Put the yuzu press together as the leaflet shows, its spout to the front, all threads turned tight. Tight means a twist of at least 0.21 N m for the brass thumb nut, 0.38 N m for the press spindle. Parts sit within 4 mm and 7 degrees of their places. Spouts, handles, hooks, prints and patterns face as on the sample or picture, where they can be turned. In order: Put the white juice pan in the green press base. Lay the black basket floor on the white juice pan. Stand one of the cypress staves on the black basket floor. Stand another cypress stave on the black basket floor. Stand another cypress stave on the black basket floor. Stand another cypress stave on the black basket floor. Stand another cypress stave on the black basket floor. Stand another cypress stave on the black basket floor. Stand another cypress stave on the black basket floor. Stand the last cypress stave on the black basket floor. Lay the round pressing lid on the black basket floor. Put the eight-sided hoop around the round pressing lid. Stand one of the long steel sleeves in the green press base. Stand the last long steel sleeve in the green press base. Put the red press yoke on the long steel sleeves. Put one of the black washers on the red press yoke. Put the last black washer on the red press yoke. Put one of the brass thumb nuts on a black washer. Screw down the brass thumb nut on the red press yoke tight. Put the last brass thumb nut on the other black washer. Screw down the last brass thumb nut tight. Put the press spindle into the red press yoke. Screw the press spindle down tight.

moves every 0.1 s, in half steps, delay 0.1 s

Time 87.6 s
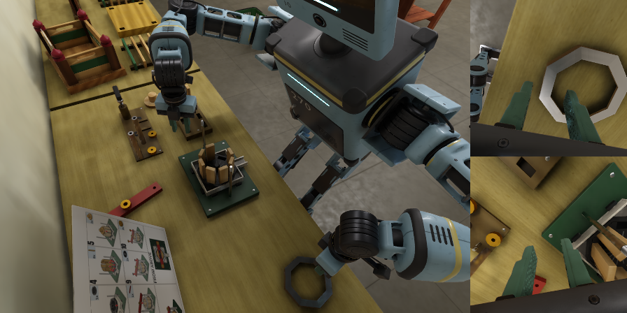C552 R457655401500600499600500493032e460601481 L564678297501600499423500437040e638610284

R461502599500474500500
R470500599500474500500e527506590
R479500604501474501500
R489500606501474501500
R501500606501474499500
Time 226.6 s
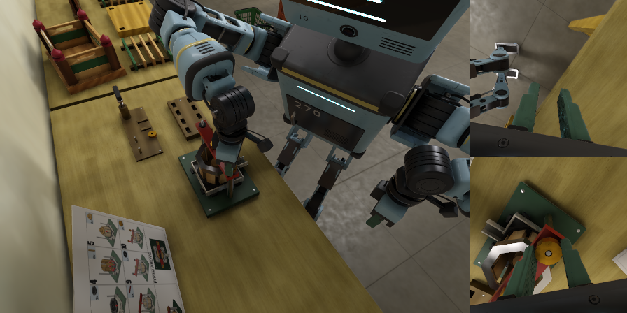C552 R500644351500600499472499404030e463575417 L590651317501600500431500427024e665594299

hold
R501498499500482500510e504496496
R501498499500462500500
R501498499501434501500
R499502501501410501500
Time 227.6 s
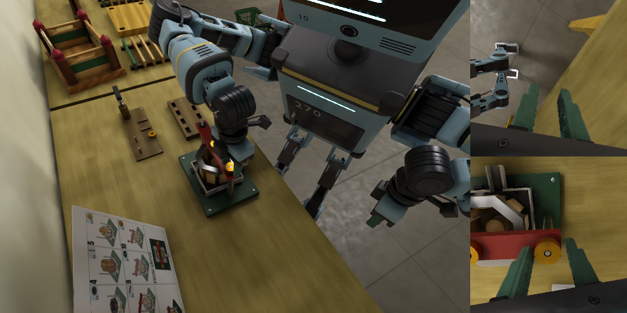C552 R501643351500600499568499427040e460581416 L590651317500600500431500427024e665594299

R500500500500394500500
R500500500500394500500e493518498
R500500500500396500500
R500500500500396500500
R500502500501394501500e496516496
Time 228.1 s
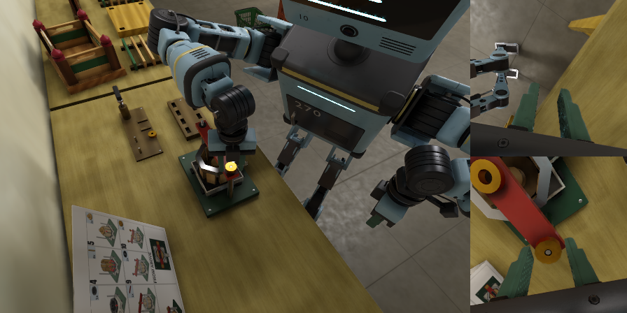C552 R501643351500600499597500525040e458588415 L590651317500600500431500427024e665594299

R500500500500394500500
R500500500500394500500
R500500500500394500500e497514497
R500500500500394500500
R500500500499394501500
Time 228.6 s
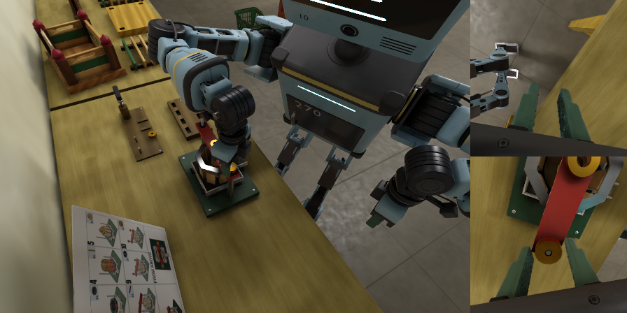C552 R501643351500600499542500591040e457591415 L590651317501600500431500427024e665594299

R500500500499396501500e499514496
R500500500500396500500
R500500500500394500500e500512494
R500500500500394500500
R500500500500394500500e499508499
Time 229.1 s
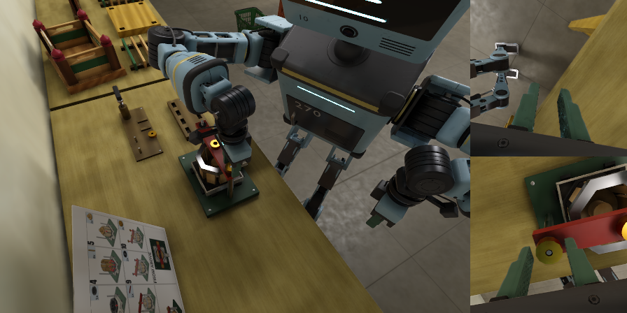C552 R501643351500600499440501580040e456596414 L590651317500600500431500427024e665594299

R500502500500394500500
R501500499500394500500
R500500500500394500500
R500500500500402500500e499508499
R500500500500438500500
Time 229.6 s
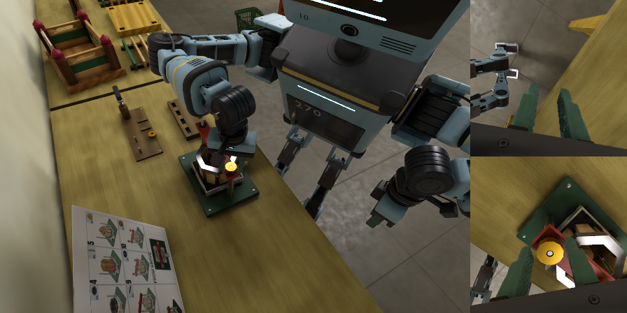C552 R501643351500600499400500495040e456599413 L590651317501600500431500427024e665594299

hold
hold
hold
R500500500500516500460
R500500500500536500500
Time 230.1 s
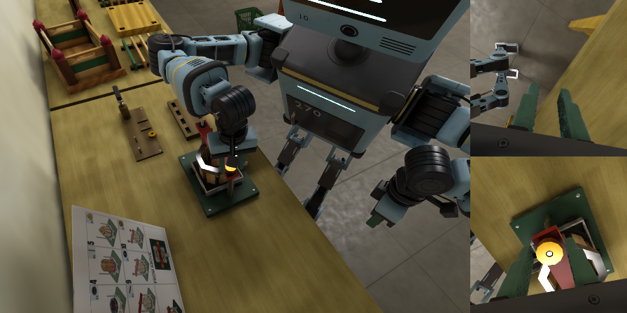C552 R501643351500600499402500478040e456599413 L590651317501600500431500427024e665594299

R500500500500564500500
R501500501500590500500e503486503
R501500501500604500500
R503500500500606500500
R503500500500604500500e501484504
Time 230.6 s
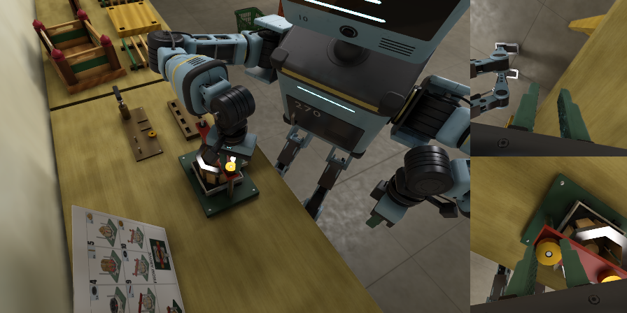C552 R500643351500600499413500549028e456597414 L590651317501600500431500427024e665594299

R503500500500606500500
R503500500500606500500
R503500500500606500500e503484503
R503500500500604500500
R504500499500606500500e504482502
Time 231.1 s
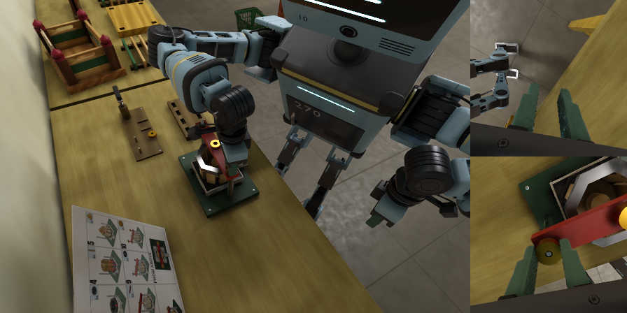C552 R500643351500600499492501600028e457593415 L590651317501600500431500427024e665594299

R504500499500606500500
R504500499500606500500e504482502
R504500499500606500500
R503500497500606500500e504480504
R503500497500604500500
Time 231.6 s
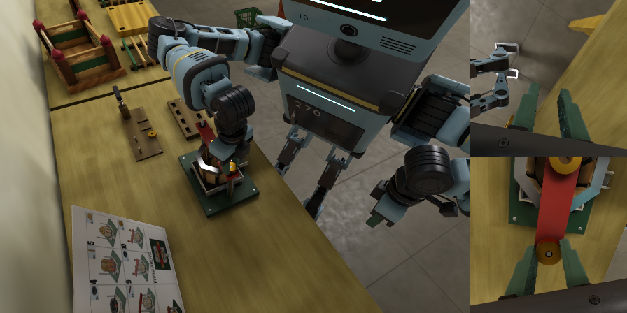C552 R500643351500600500572500569028e457589415 L590651317500600500431500427024e665594299

R503500497500604500500
R503500497499606501500e506480503
R502500496499606501500
R502500496499606501500e508476503
R500500497499606501500
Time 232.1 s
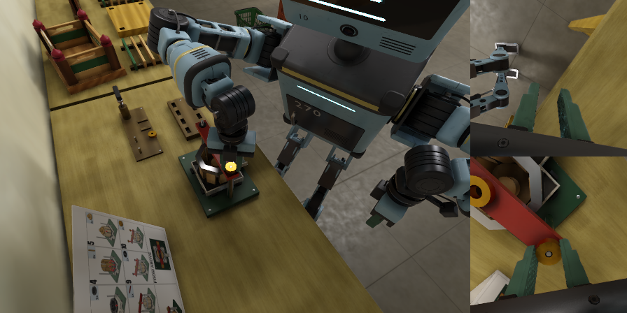C552 R501643351500600500595500470028e459583416 L590651317501600500431500427024e665594299

R500500497500606500500e510476502
R500498497500606500500
R500498497500606500500
R499498499500606500500e513474502
R499498499500604500500
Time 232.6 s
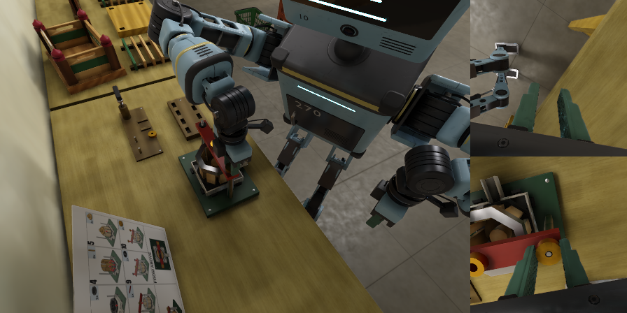C552 R501644351500600499537499407028e461579416 L590651317501600500431500427024e665594299

R499498499500596500512
R499500499500546500500
R500500500500488500500
R500502500501438501500e496508498
R500502500501406501500
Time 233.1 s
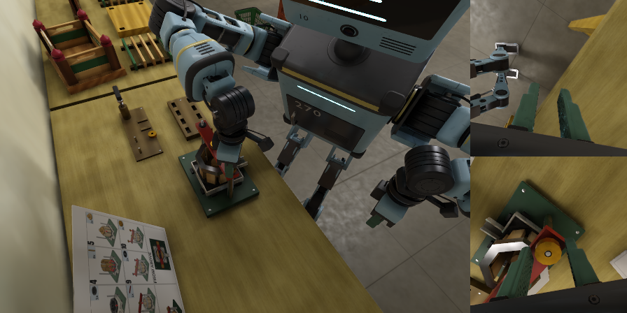C552 R501643351500600499484499401040e462576417 L590651317501600500431500427024e665594299

R500500500500392500500
R500500500500388500500e489524500
R500500500500388500500
R501500501500388500500e492518500
R500500500500390500500
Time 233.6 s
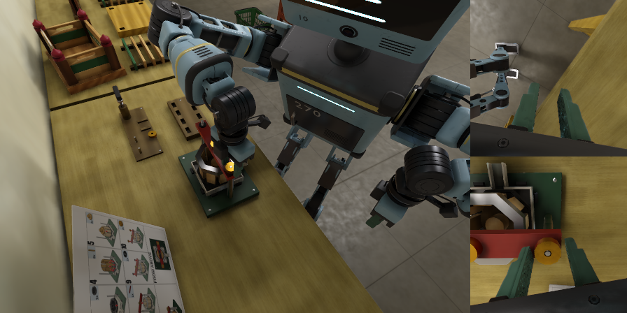C552 R501644351500600499571500430040e460581416 L590651317501600500431500427024e665594299

R500500500500390500500
R500500500500390500500e494518497
R499500499500388500500
R500500500500388500500
R500502500500390500500e494520497
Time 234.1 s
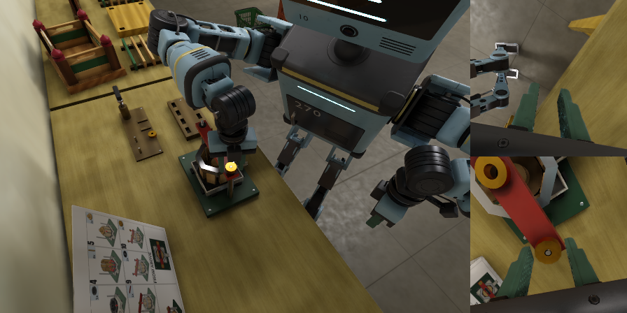C552 R501643351500600499597500525040e458587415 L590651317500600500431500427024e665594299

R500500500500390500500
R500500500500390500500e497514497
R500500500500388500500
R500500500500390500500
R500500500500390500500e499512496
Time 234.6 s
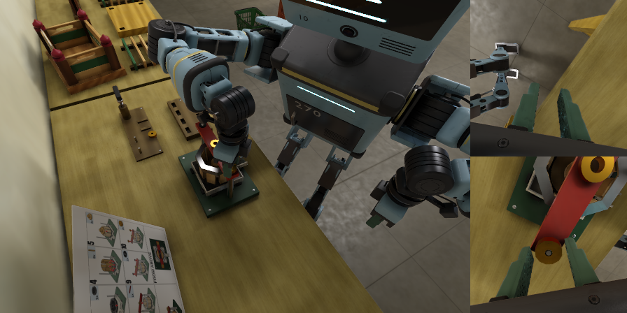C552 R501643351500600499519501598040e456593414 L590651317501600500431500427024e665594299

R500500500499396501500
R500500500499434501500
R500502500500476500500
hold
hold
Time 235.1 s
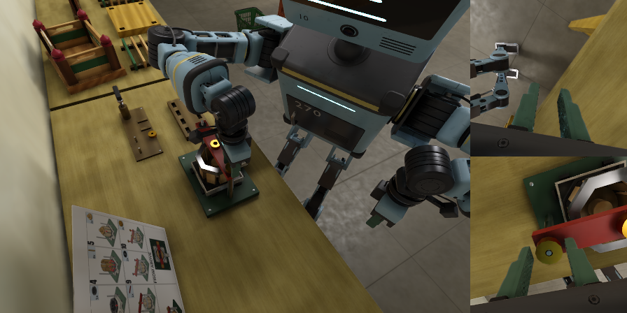C552 R501644351500600499460501592040e456595414 L590651317501600500431500427024e665594299

R500500500500516500460
R500500500500536500500
R500500500500568500500e503484503
R501500499500596500500
R501500499500608500500
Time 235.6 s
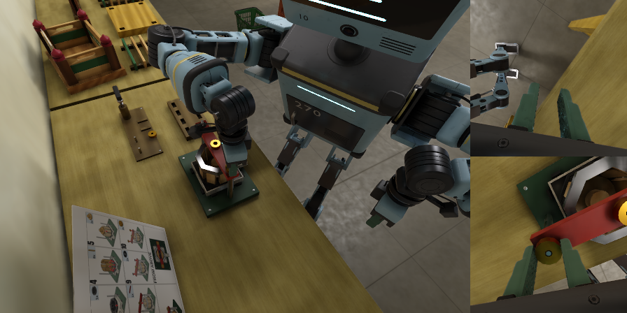C552 R500644351500600499496501600030e457592414 L590651317500600500431500427024e665594299

R501500499500610500500e506482500
R501500499500610500500
R501498499500612500500
R501498499500612500500e504480504
R501498499500610500500
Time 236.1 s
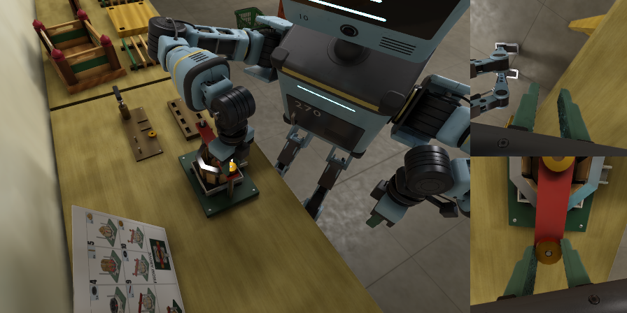C552 R500644351500600500583500555030e458588415 L590651317501600500431500427024e665594299

R501498499500610500500e507476504
R501498499500612500500
R501498499500612500500
R501498499499610501500e507476504
R501498499499610501500
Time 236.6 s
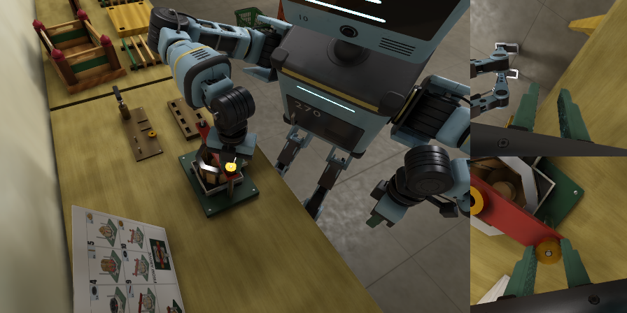C552 R500644351500600500591500458030e459583416 L590651317501600500431500427024e665594299

R501498499500612500500e510474505
R501498499500612500500
R501498499500610500500
R501498499500610500500e511474503
R501498499500604500500
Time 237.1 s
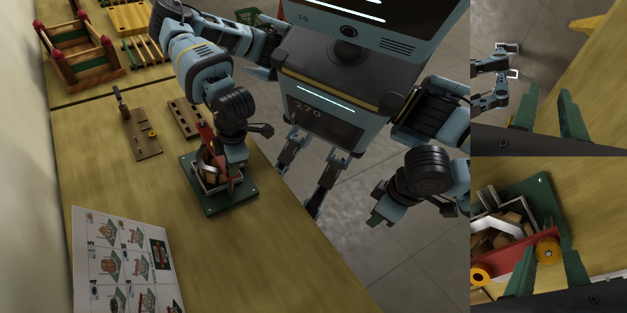C552 R500644351500600499511499401030e462577417 L590651317501600500431500427024e665594299

R501498499500566500500
hold
R501498499500504500500
hold
hold
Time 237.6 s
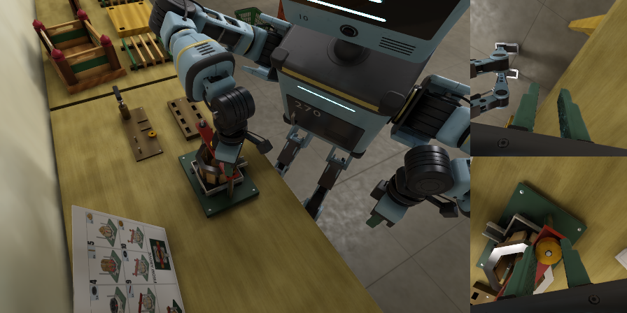C552 R500644351500600499471499404030e463575417 L590651317501600500431500427024e665594299

R501498499500484500510
R501498499500464500500e497504500
R500498500500434500500
R499500501500408500500
R500502500500396500500e490522498
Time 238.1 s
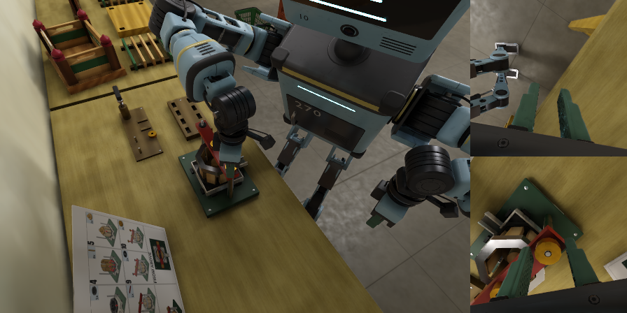C552 R501643351500600499507499400040e461578416 L590651317500600500431500427024e665594299

R500500500500396500500
R500500500500394500500
R500500500500394500500e493520496
R500500500500394500500
R500500500500394500500
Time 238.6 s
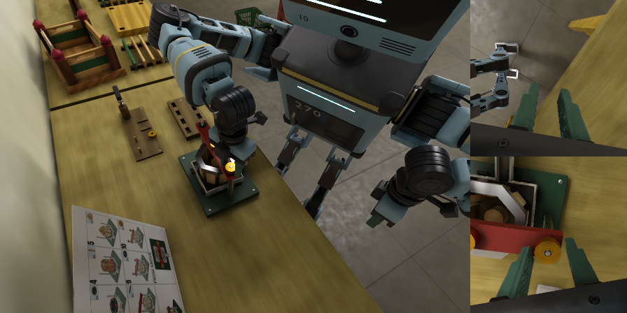C552 R501644351500600499587500450040e459584416 L590651317500600500431500427024e665594299

R500502500500396500500e494518497
R500500500500394500500
R500500500500394500500
R500500500500396500500e497512497
R500500500500396500500
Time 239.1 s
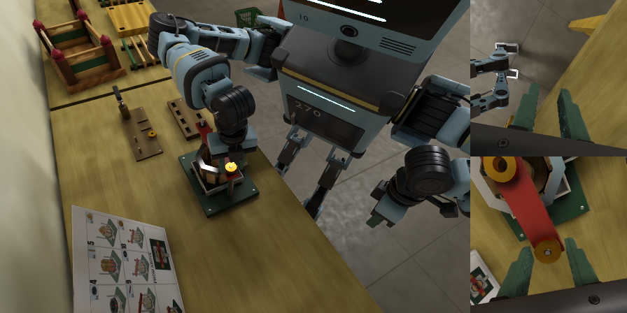C552 R501644351500600499590500544040e457589415 L590651317501600500431500427024e665594299

R500500500500394500500
R500500500500394500500
R500500500499394501500e497514497
R500500500499394501500
R500500500500394500500e500512494
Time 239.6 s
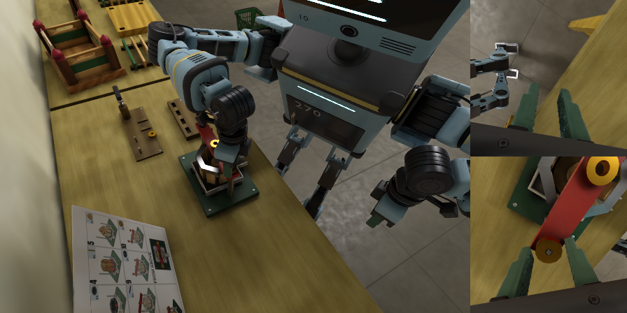C552 R501644351500600499514501599040e456593415 L590651317500600500431500427024e665594299

R500500500501394501500
R500500500500394500500e500512494
R501500499500394500500
R500500500500394500500
R500502500500394500500e497512500
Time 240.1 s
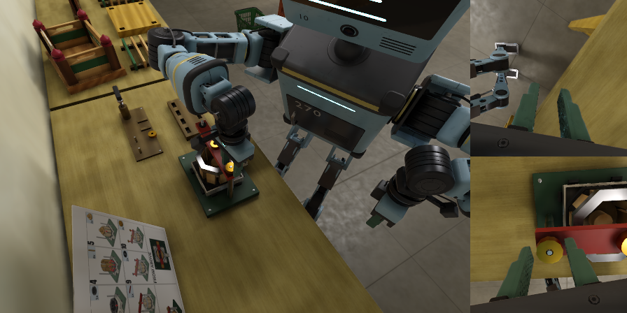C552 R501644351500600499425500566040e456597413 L590651317500600500431500427024e665594299

R500500500500394500500
R500500500500394500500
R500500500500402500500e499510499
R500500500500438500500
hold
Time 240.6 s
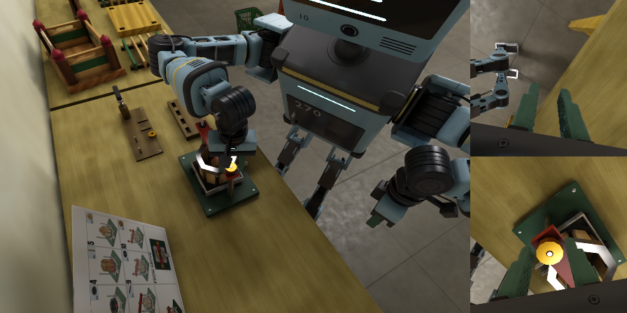C552 R501644351500600499402500481040e456600413 L590651317501600500431500427024e665594299

hold
hold
R500500500500516500460
R500500500500536500500
R500500500500564500500
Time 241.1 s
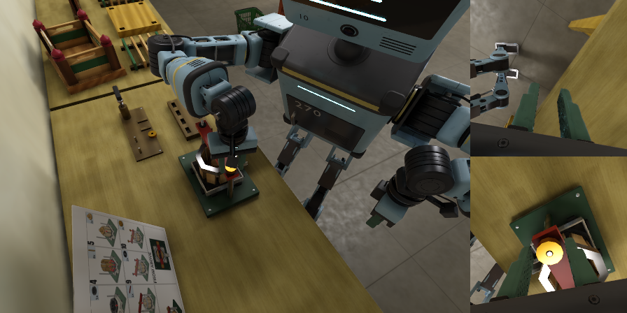C552 R501644351500600499402500481038e456600413 L590651317501600500431500427024e665594299

R501500501500590500500e500488503
R501500501500604500500
R503500500500602500500e503482503
R500500500500478500500
hold
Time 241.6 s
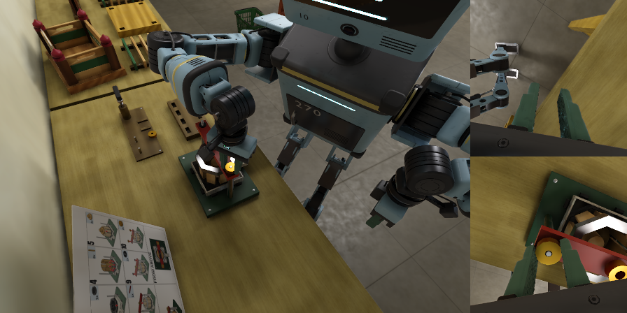C552 R500644351500600500416500555030e456597414 L590651317501600500431500427024e665594299

hold
hold
hold
R501500499500504500500
R501500499500510500500
